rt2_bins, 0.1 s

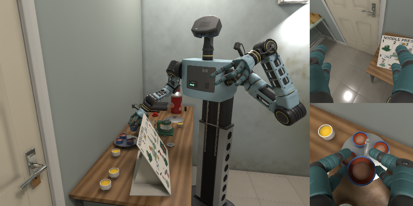R 333 -385 139, 58 -29 -76, -45 -89 -1, 28, tips 19 -25 129, 19 20 129, -19 32 131, -19 -32 131. L 394 301 547, 81 -31 -50, -44 -89 -16, 112, tips 19 66 131, 19 -66 131, -19 -66 131, -19 66 131. Base. Camera 1141 694 684, -66 -70 -28, -72 69 -1

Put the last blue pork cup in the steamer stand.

0 126 126 124 128 128 126 191 128 128 128 128 128 128 128 128 128 128 128 128 128 128 128 128 128 128 0 128 128 128 128 128 128 128 128 128 128 128 128 128 128 128
